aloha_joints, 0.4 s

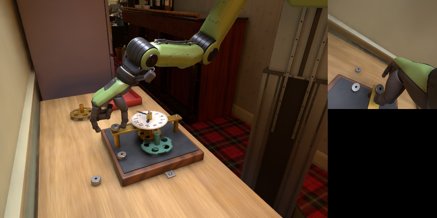R joints 14 20 87 -69 33, 554 -342 108, 0 0 -100, 84 -54 0, 36, tips 15 12 124, 15 81 125, 6 43 74, -10 40 67. Torso joints 818. Base. Camera 869 114 430, -69 -57 -44, -64 77 1
[0.239, 0.344, 1.518, -1.209, 0.578, 0.37, 0.015, 0.012, 0.124, 0.015, 0.081, 0.125, 0.006, 0.043, 0.074, -0.010, 0.040, 0.067, 0.818, 0.000, 0.000, 0.000]

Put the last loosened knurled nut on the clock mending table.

[0.202, 0.342, 1.576, -1.229, 0.582, 0.27, 0.015, 0.018, 0.124, 0.015, 0.074, 0.125, 0.006, 0.043, 0.075, -0.010, 0.040, 0.066, 0.818, 0.000, 0.000, 0.000]
